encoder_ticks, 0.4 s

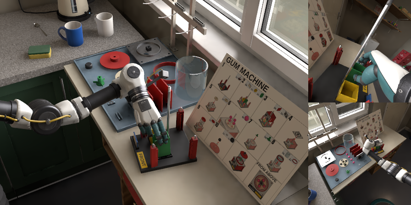R joints 48 31 44 -39 -101 106, 437 -662 87, -8 -41 -91, -65 -67 36, 31, tips 16 23 124, 24 69 125, 6 69 125, -10 43 56, -22 42 50. Torso joints 362. Base. Camera -272 -1088 969, 63 40 -66, 54 -84 0
2594,2396,2548,1603,897,3253,31,16,23,124,24,69,125,6,69,125,-10,43,56,-22,42,50,362,0,0,2048

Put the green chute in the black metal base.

2618,2410,2520,1653,906,3237,16,17,43,119,23,59,122,6,61,122,-10,43,56,-22,42,51,362,0,0,2048
